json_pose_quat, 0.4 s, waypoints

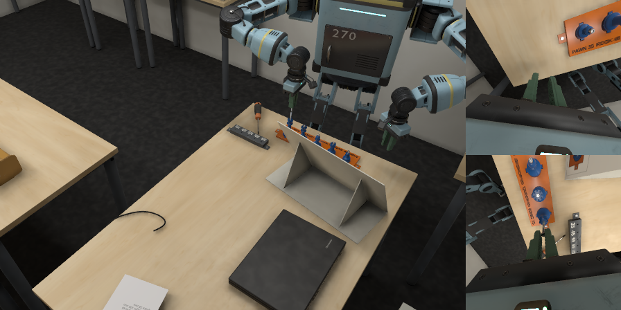R 351 -174 912, 0 0 -100, 97 -22 0, 8. L 403 218 865, 0 0 -100, -71 -71 1, 21. Base. Camera 1688 98 1898, -67 -27 -69, -37 93 0
{"right": {"position": [0.351, -0.174, 0.912], "rotation": [0.000, -0.782, -0.623, -0.002], "gripper": 0.008}, "left": {"position": [0.403, 0.218, 0.865], "rotation": [0.003, 0.924, -0.382, -0.001], "gripper": 0.021}, "base": [0.000, 0.000, 0.000]}

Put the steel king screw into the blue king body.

{"right": {"position": [0.350, -0.174, 0.871], "gripper": 0.000}}
